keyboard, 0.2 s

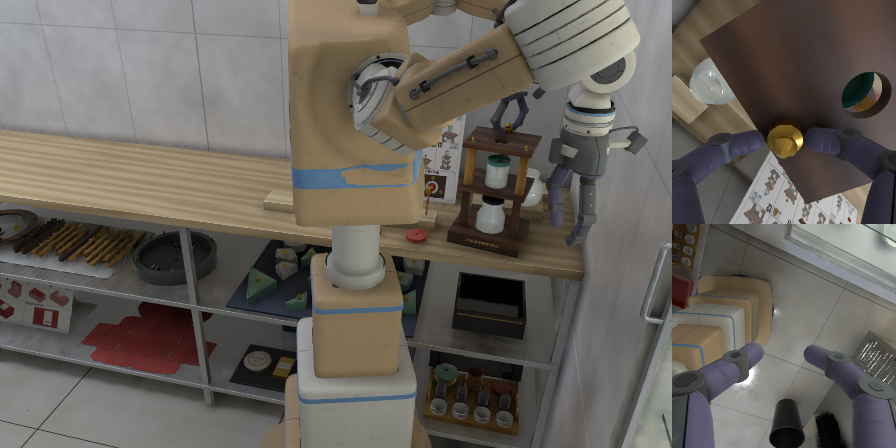R 324 417 727, 0 100 0, 10 0 -99, 33, tips 0 -25 146, 0 24 147. L 448 553 1462, 1 100 1, -78 1 -62, 29, tips 0 23 130, 0 -23 130. Base. Camera 838, 0 49 87, 100 0 0

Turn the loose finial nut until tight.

L> f1 s1 x1
